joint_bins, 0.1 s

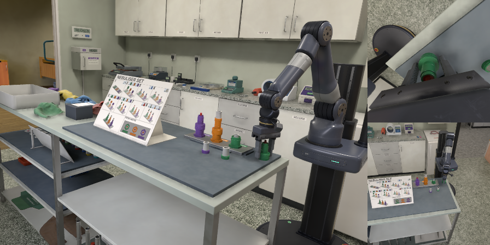R joints 18 36 100 0 45 -87, 440 -124 31, -1 0 -100, 93 -36 -1, 55. Torso joints 499. Base. Camera 1486 324 421, -74 -63 -25, -66 75 6

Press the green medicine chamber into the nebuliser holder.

128 128 128 128 128 128 127 128 128 128 128
